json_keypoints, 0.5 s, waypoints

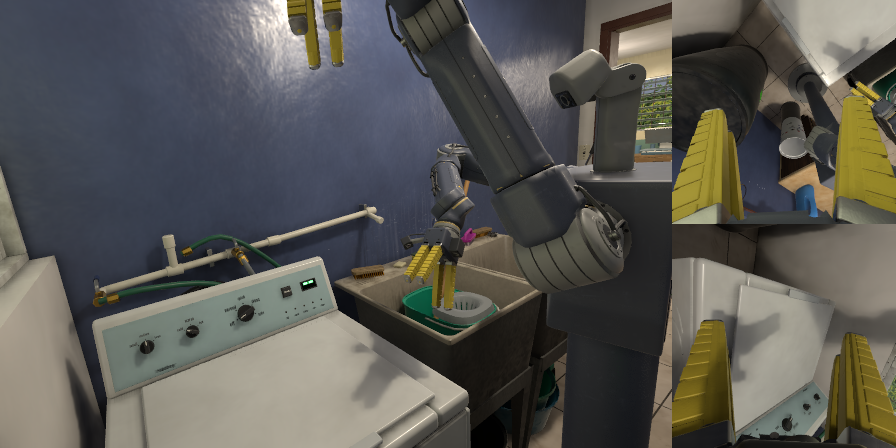R 290 231 1128, -12 72 -68, 3 69 72, 110. L 200 560 1565, 0 0 -100, 70 -72 0, 110. Camera -86 830 1462, 72 -66 -21, -69 -72 -10
{"right": {"points": [304.2, 144.5, 1210.3, 287.8, 185.9, 1081.2, 292.2, 275.9, 1175.2]}, "left": {"points": [200.1, 560.1, 1684.6, 245.4, 513.4, 1564.6, 154.9, 606.8, 1564.6]}}

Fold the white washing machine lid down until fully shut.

{"right": {"points": [304.4, 143.0, 1216.5, 287.7, 184.1, 1087.4, 291.3, 274.3, 1181.3]}, "left": {"points": [200.2, 560.1, 1684.6, 245.5, 513.3, 1564.6, 154.9, 606.8, 1564.6]}}
